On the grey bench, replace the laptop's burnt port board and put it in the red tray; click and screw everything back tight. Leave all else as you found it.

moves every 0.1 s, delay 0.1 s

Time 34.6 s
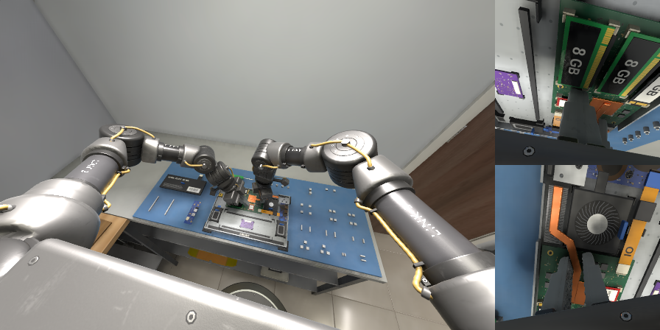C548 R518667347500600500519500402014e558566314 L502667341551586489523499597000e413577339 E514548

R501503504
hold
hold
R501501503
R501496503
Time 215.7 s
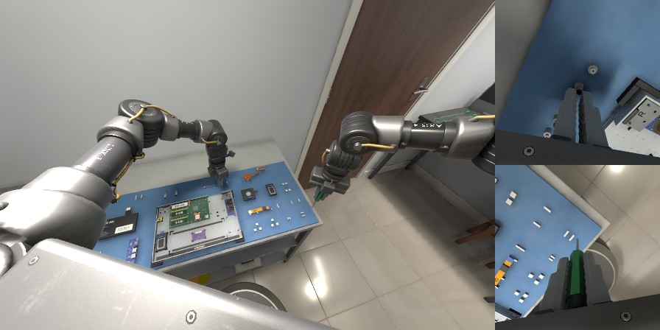C548 R568635331500600500592500462016e615543300 L467668370496600495555498417005e430564344 E514548

hold
hold
hold
L500500500
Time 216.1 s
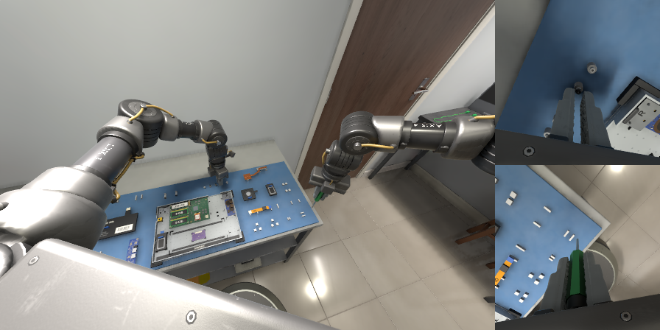C548 R568635331500600500592500462016e615543300 L467668370496600495554498416009e430564344 E514548

hold
hold
L500494500
L500488499500501500500
L502484497500507499500
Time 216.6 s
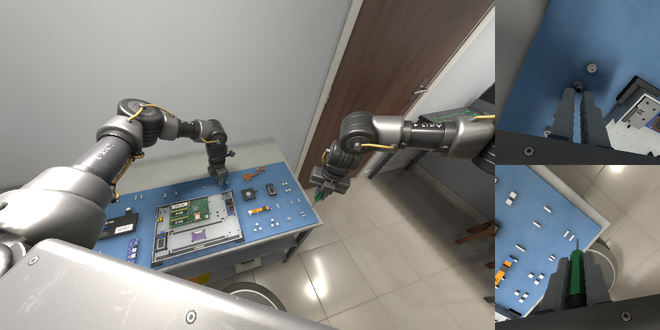C548 R568635331500600500592500462016e615543300 L467666370495600495554498416009e429562344 E514548

L503483494500516498523
L504488492499528496500
L505493490498538495500
L506497488498542494500
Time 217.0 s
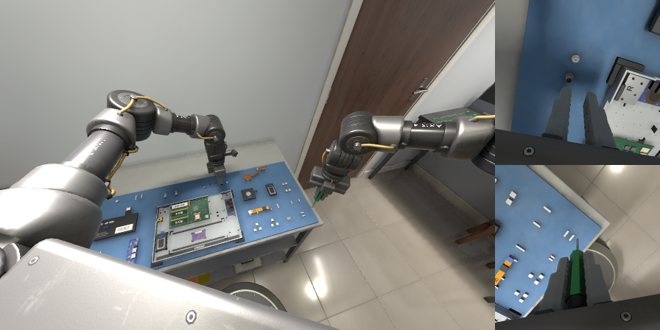C548 R568635331500600500592500462016e615543300 L469661367498600495527496404023e427558344 E514548

L506498487498542494500
L506498486498542494500
L506498486498542494500
L506497487498542494500
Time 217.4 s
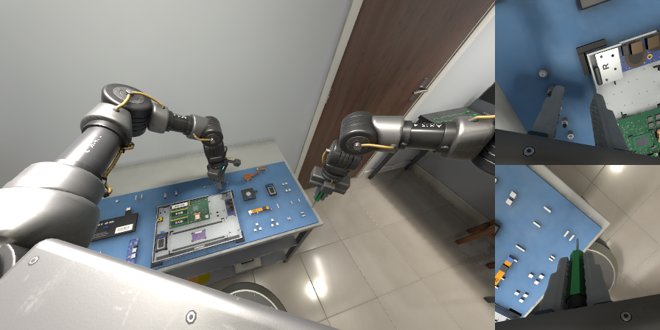C548 R568635331500600500592500462016e615543300 L471660362503600492466494406032e426554344 E514548

L506497487498542494500
L506498486497543494500e508488502
L506498487498542494500
L505500489498536495500
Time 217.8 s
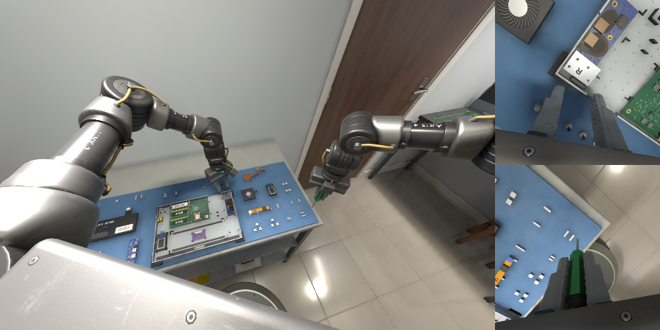C548 R568635331500600500592500462016e615543300 L474659356505599487418496444032e427550344 E514548

L503503492499527496500
L501509495499516498500
L500512497e507505501
L500508499
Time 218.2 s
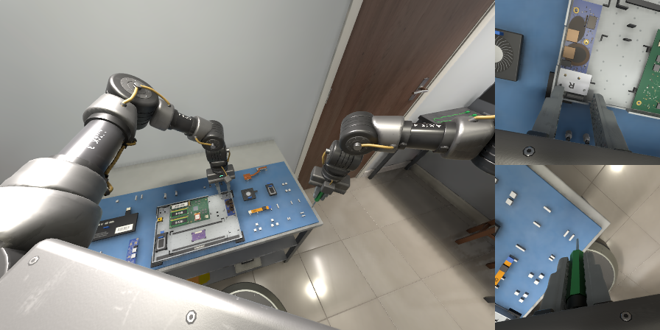C548 R568635331500600500592500462016e615543300 L475661353504599483403500474032e431549344 E514548

hold
L500500500
hold
hold
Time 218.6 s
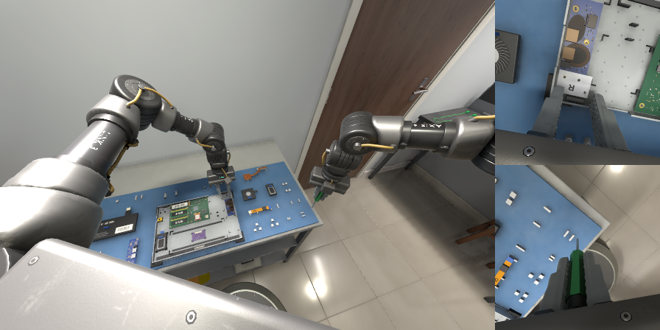C548 R568635331500600500592500462016e615543300 L475663353504599483403500474032e432550345 E514548

hold
L500503500
L500506500
L500507500
L500507500e504503500
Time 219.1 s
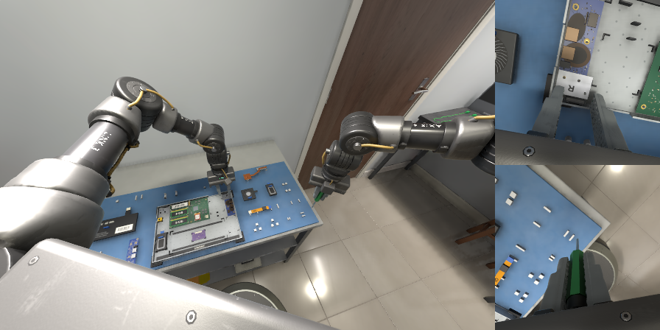C548 R568635331500600500592500462016e615543300 L475664353504599483403500474032e432551345 E514548

L500506500e504502500
L500503500e502501501
L500501500
hold
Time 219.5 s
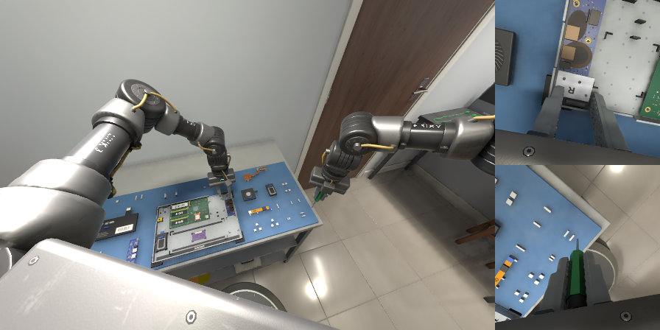C548 R568635331500600500592500462016e615543300 L475667353504599483403500474032e433553345 E514548

hold
L500500500500500500468
hold
hold
hold
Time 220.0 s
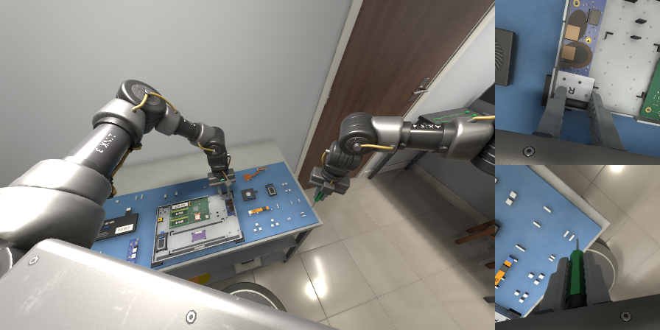C548 R568635331500600500592500462016e615543300 L475667353504599483403500474025e434553345 E514548

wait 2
L500498499
L500496499
L500494499
L500495500
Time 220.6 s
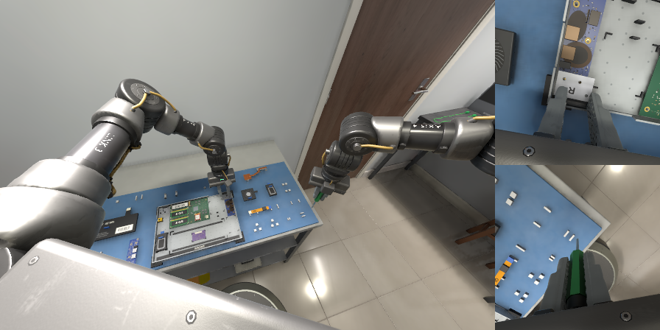C548 R568635331500600500592500462016e615543300 L475666353504599483404500474024e433552344 E514548

L500497500
hold
hold
hold
hold
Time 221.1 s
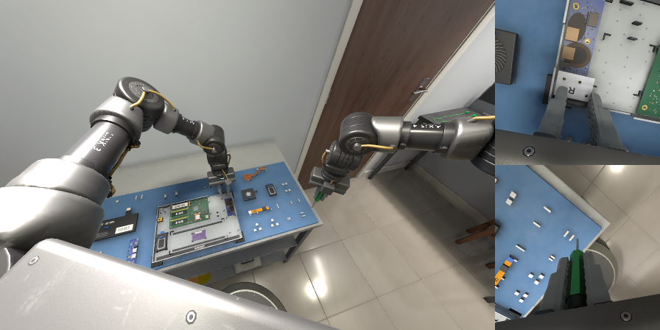C548 R568635331500600500592500462016e615543300 L475665353504599483403500474024e433551344 E514548

L500494500
L500489499
L502485497500498500500
L506485494500494500500
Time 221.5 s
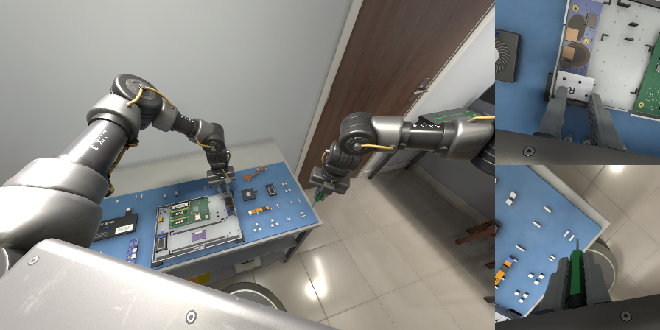C548 R568635331500600500592500462016e615543300 L475662353504599483404500474024e432550344 E514548

L513489487500485500500
L519495479500476500500
L523499475500471500500
L524500474500470500500
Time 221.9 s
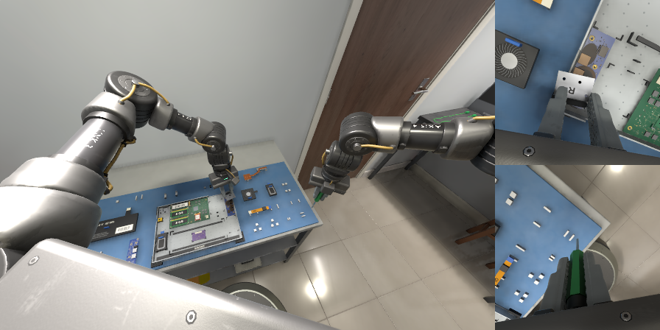C548 R568635331500600500592500462016e615543300 L481658347508599485413500450024e431548344 E514548

L524500474500470500500
Re499500500 L524500473500470499500e507508501
L525500473500470499500
L524499474499470500500
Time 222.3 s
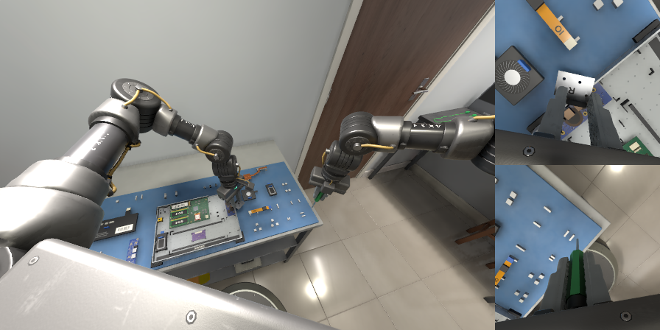C548 R568635331500600500592500462016e615542300 L493658334515599491447500415024e433552345 E514548

L524500474499469500500
L523501474500469500500
L523500474500470500500
L523500474500470500500
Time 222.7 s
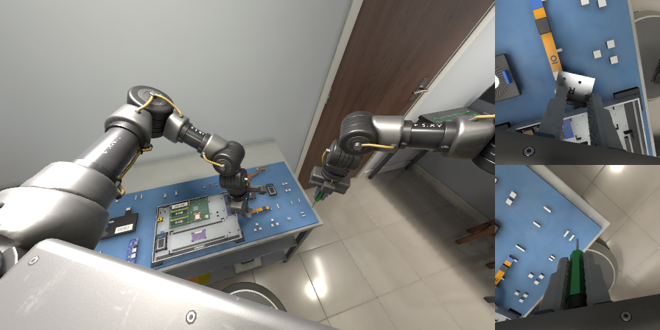C548 R568635331500600500592500462016e615542300 L501658325517598497483500401024e439556345 E514548

L521501477500471500500
L518504480500474500500
L512510486500482500500e526509495
L507516492e516512496
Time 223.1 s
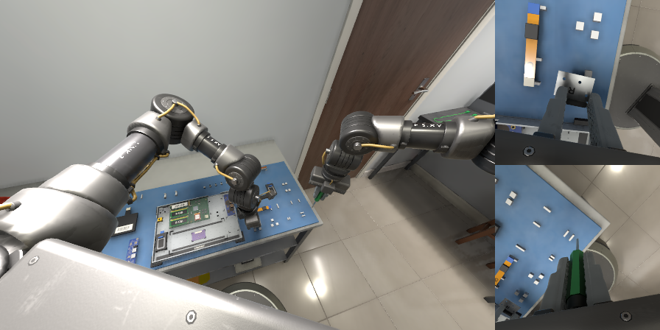C548 R568635331500600500592500462016e615542300 L510659316517598503522500402024e451560344 E514548

L502519497500498500500
L500517499
L500511500
L500506500
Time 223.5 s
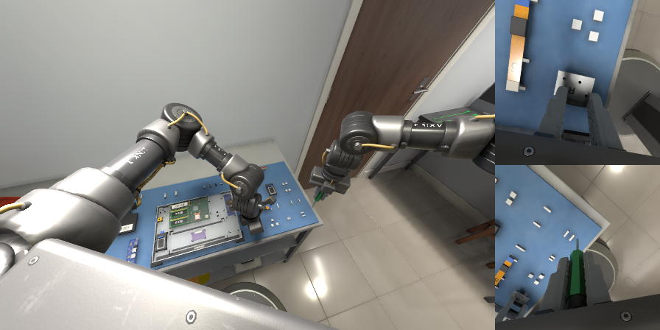C548 R568635331500600500592500462016e615542300 L511666314517598504526500403024e456566342 E514548

L500504500
L500503500
L499502500500499500500
L499500500500499500510
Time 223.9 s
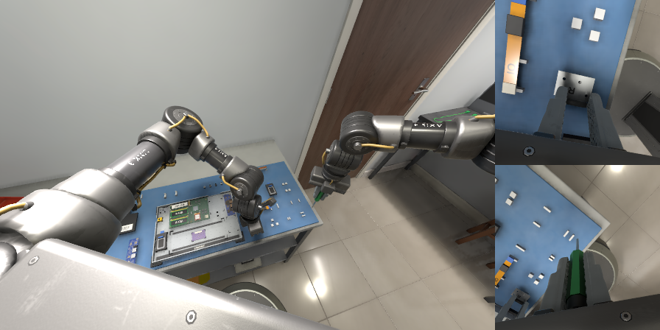C548 R568635331500600500592500462016e615542300 L511668315517598504525500403024e455568342 E514548

L499500500500500500507
L500500500
hold
hold
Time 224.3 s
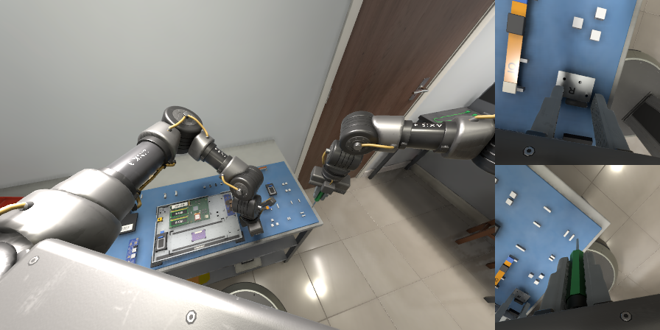C548 R568635331500600500592500462016e615542300 L511668314517598504526500403031e455568342 E514548

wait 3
L500495500
L499490500
L497482502500497501500
L494478506499492501489
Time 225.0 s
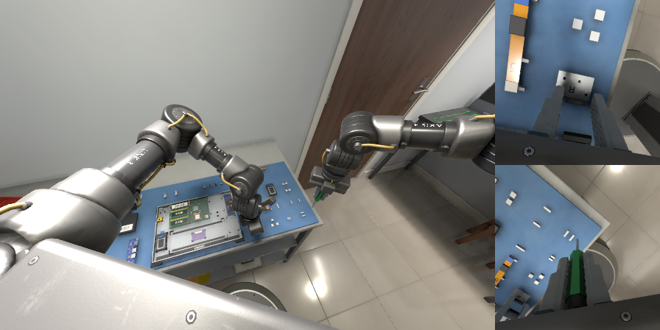C548 R568635331500600500592500462016e615542300 L510665315517598504526500403031e455565343 E514548

L489483513498480501500
L482492518497468502500
L477497522496462502500
L477499523496462502500
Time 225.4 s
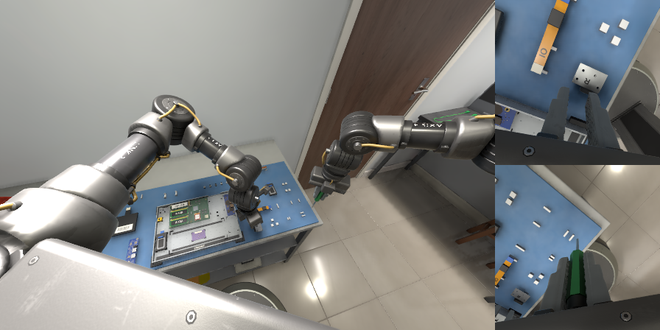C548 R568635331500600500592500462016e615542300 L506659319514599506551498414020e451561344 E514548

L476500523496461503500e480496502
L477499522496461503500e482496501
L477498523496461503500e479496501
L477499523496462503500e480499500
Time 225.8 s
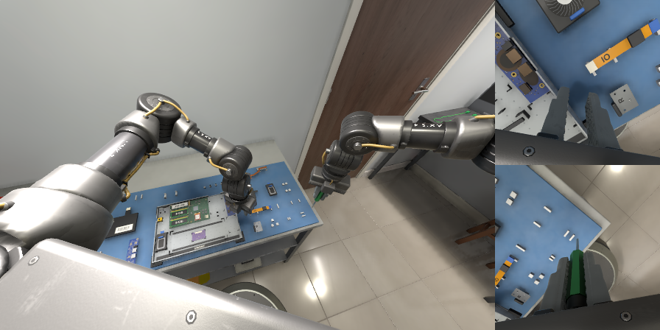C548 R568635331500600500592500462016e615542300 L496659329507600506589496455020e442560344 E514548

L477499522496462502500e480500499
L478500521496464502500e482501499
L482504516497471502500
L488508511498480502500
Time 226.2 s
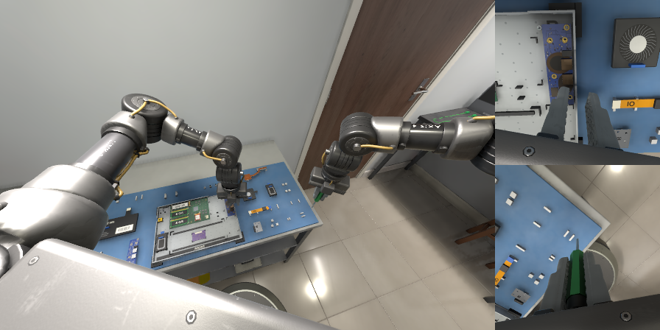C548 R568635331500600500592500462016e615543300 L487659338502600502600498508020e433560344 E514548

L494510505499490501500
L498510502
L500507500
hold
